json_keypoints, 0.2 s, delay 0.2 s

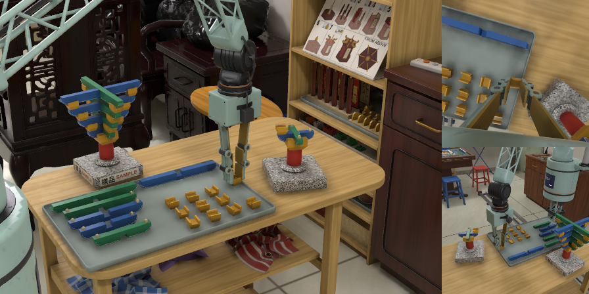R 811 426 43, -1 0 -100, 99 13 -1, 27. Base. Camera -79 -1015 923, 46 78 -43, 86 -51 -1
{"arm": {"points": [811.4, 426.6, 163.0, 787.2, 423.4, 43.2, 834.1, 429.5, 42.9]}, "base": [0.0, 0.0, 0.000]}

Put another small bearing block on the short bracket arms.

{"arm": {"points": [812.7, 425.8, 207.1, 802.4, 424.8, 87.1, 822.3, 427.0, 87.1]}}
